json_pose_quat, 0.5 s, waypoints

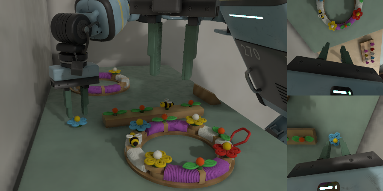R 615 24 42, 1 0 -100, 91 41 1, 29. L 444 305 220, 1 0 -100, -87 49 -1, 36. Base. Camera 533 656 305, -13 -93 -33, -99 14 2
{"right": {"position": [0.615, 0.024, 0.042], "rotation": [0.002, 0.541, 0.841, 0.003], "gripper": 0.029}, "left": {"position": [0.444, 0.305, 0.220], "rotation": [0.001, -0.503, 0.865, -0.003], "gripper": 0.036}, "base": [0.000, 0.000, 0.000]}

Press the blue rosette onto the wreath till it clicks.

{"right": {"position": [0.616, 0.024, 0.027]}, "left": {"position": [0.444, 0.304, 0.220]}}
